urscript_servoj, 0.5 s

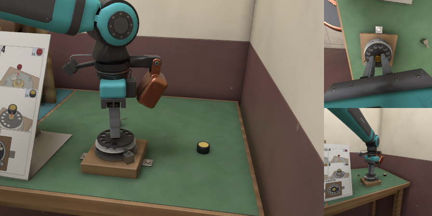R joints 60 -14 122 0 72 24, 278 -380 882, 0 0 -100, 100 10 0, 18. Camera -291 -452 1189, 91 -4 -41, -4 -100 2
servoj([1.0516, -0.2417, 2.1207, 0.0028, 1.2644, 0.4212])
rq_move(212)

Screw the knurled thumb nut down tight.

servoj([1.0513, -0.2416, 2.1218, 0.0026, 1.2603, 1.7042])
rq_move(231)
